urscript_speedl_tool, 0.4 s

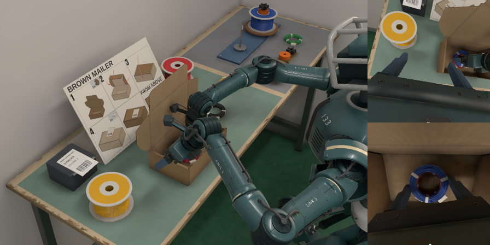R 18 1085 1184, -20 98 7, 33 0 94, 88. L -33 924 975, -47 80 38, 59 -3 81, 95. Base. Camera 1121, 0 63 77, 100 -1 0

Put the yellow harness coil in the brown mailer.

speedl(in_tool([0.001, -0.002, 0.004, 0.00, 0.00, 0.00]), a=5) # right
rq_move(2) # right
speedl(in_tool([0.000, -0.001, -0.001, 0.00, 0.00, 0.00]), a=5) # left
rq_move(34) # left
set_base([0.000, 0.000, 0.000])
